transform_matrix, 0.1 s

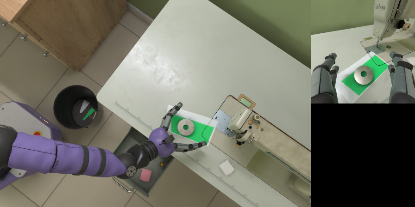R 510 -675 821, 84 -35 -41, -38 -92 0, 126, tips 18 -72 147, 18 73 147, -18 73 147, -18 -73 147. Camera 410 -615 1742, 10 8 -99, 59 -81 0
matrix: 0.375 -0.385 0.844 0.510 -0.157 -0.923 -0.351 -0.675 0.914 -0.001 -0.406 0.821; gripper: 0.126; thumb: 0.018 -0.072 0.147; index: 0.018 0.073 0.147; middle: -0.018 0.073 0.147; ring: -0.018 -0.073 0.147

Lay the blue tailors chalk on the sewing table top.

thumb: 0.018 -0.075 0.147; index: 0.018 0.074 0.147; middle: -0.018 0.074 0.147; ring: -0.018 -0.074 0.147
